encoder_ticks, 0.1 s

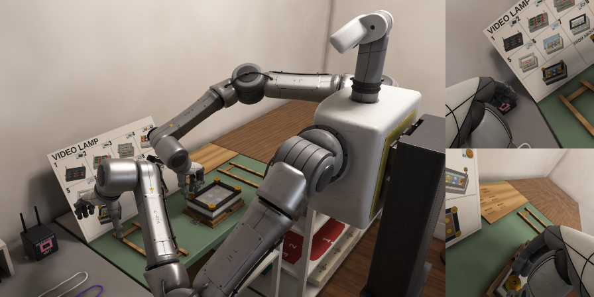R joints 98 1 -105 58 -86 96 -27, 558 93 88, 0 -1 -100, 19 -98 2, 28, tips 15 28 134, 25 73 135, 7 73 135, -11 43 71. L joints 9 46 6 128 42 -93 25, 541 440 162, 0 -1 -100, -100 0 0, 104, tips 7 24 126, 25 -126 126, 7 -126 127, -11 -127 123. Torso joints 797. Base. Camera -246 914 830, 56 -70 -45, -78 -63 1
3167,2058,849,2712,1066,3144,1739,28,15,28,134,25,73,135,7,73,135,-11,43,71,2150,2574,2112,3500,2521,991,2333,104,7,24,126,25,-126,126,7,-126,127,-11,-127,123,797,0,0,2048

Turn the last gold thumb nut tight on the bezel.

3206,2109,840,2887,932,3031,1594,28,15,28,134,25,73,135,7,73,135,-11,43,71,2152,2575,2112,3500,2522,989,2334,104,7,23,126,25,-126,126,7,-126,127,-11,-126,123,795,0,0,2048
